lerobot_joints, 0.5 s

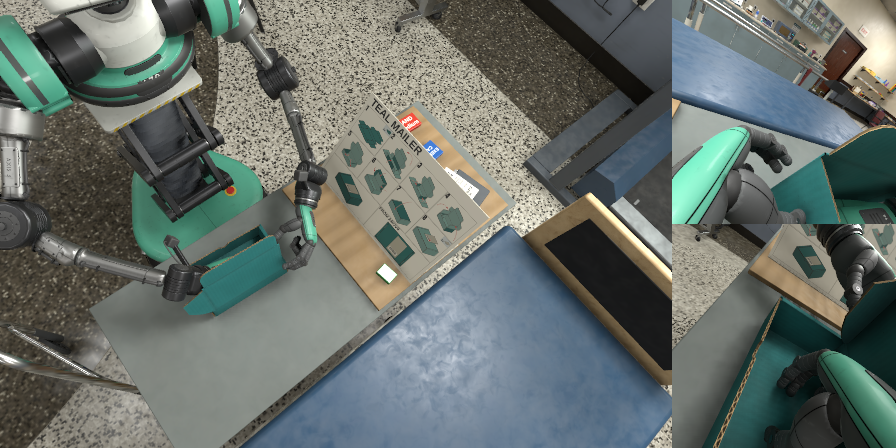R joints 64 41 -72 81 97 -56 -50, 517 -105 18, -5 2 -100, 21 98 1, 42, tips 14 21 124, 24 79 125, 6 77 125, -10 40 66, -21 39 59. L joints 29 22 -27 89 73 -36 33, 584 9 126, 2 -94 -34, -100 -3 1, 48, tips 14 -14 124, 24 -77 126, 6 -77 125, -10 -40 66, -21 -39 60. Torso joints 239. Base. Camera 842 -184 1141, -21 32 -92, 64 76 12
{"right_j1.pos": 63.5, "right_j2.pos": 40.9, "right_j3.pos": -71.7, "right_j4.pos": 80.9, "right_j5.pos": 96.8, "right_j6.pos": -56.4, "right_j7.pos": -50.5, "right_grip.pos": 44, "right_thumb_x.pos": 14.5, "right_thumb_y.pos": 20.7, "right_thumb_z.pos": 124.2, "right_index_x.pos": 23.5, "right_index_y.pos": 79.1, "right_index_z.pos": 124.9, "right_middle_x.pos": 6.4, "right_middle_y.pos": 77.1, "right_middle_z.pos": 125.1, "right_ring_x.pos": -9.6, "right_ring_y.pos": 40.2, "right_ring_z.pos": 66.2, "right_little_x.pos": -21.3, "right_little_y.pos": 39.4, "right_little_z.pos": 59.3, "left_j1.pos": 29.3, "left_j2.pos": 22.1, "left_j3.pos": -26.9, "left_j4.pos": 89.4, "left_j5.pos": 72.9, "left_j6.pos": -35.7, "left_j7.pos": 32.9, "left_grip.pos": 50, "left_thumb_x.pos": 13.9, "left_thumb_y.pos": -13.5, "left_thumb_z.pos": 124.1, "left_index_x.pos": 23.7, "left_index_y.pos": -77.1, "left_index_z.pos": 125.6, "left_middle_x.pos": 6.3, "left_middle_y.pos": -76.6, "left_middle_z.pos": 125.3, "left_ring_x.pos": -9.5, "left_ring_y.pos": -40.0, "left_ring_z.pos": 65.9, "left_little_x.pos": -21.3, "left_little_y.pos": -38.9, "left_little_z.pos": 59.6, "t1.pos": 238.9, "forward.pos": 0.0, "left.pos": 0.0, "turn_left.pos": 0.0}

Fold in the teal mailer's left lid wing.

{"right_j1.pos": 62.8, "right_j2.pos": 39.8, "right_j3.pos": -72.2, "right_j4.pos": 78.6, "right_j5.pos": 96.9, "right_j6.pos": -56.5, "right_j7.pos": -51.5, "right_grip.pos": 49, "right_thumb_x.pos": 15.5, "right_thumb_y.pos": 19.2, "right_thumb_z.pos": 123.4, "right_index_x.pos": 23.6, "right_index_y.pos": 78.9, "right_index_z.pos": 124.9, "right_middle_x.pos": 5.4, "right_middle_y.pos": 85.0, "right_middle_z.pos": 127.9, "right_ring_x.pos": -9.6, "right_ring_y.pos": 40.1, "right_ring_z.pos": 66.1, "right_little_x.pos": -21.1, "right_little_y.pos": 39.5, "right_little_z.pos": 59.4, "left_j1.pos": 29.2, "left_j2.pos": 21.7, "left_j3.pos": -27.4, "left_j4.pos": 90.9, "left_j5.pos": 69.5, "left_j6.pos": -35.4, "left_j7.pos": 36.5, "left_grip.pos": 32, "left_thumb_x.pos": 14.8, "left_thumb_y.pos": -21.3, "left_thumb_z.pos": 124.1, "left_index_x.pos": 23.7, "left_index_y.pos": -65.6, "left_index_z.pos": 125.6, "left_middle_x.pos": 6.3, "left_middle_y.pos": -66.8, "left_middle_z.pos": 125.3, "left_ring_x.pos": -9.6, "left_ring_y.pos": -40.0, "left_ring_z.pos": 65.9, "left_little_x.pos": -20.9, "left_little_y.pos": -39.0, "left_little_z.pos": 59.0, "t1.pos": 238.2, "forward.pos": 0.0, "left.pos": 0.1, "turn_left.pos": 0.0}
